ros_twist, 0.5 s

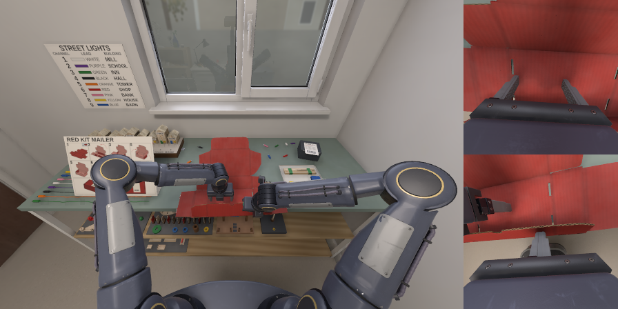R 420 -87 791, 35 13 -93, 2 -99 -14, 0. L 497 50 756, 18 0 -98, 0 -100 0, 90. Base. Head 0 40. Camera 57 -1 1412, 76 0 -64, 0 -100 0

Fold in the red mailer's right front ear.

right_twist: {linear: {x: -0.088, y: -0.097, z: -0.024}, angular: {x: -0.11, y: 0.05, z: 0.02}}
right_gripper: {position: 0.001}
left_twist: {linear: {x: -0.001, y: 0.000, z: 0.000}, angular: {x: 0.00, y: 0.00, z: 0.00}}
left_gripper: {position: 0.090}
cmd_vel: {linear: {x: 0.000, y: 0.000}, angular: {z: 0.000}}
head: {pan: 0.00, tilt: 0.00}
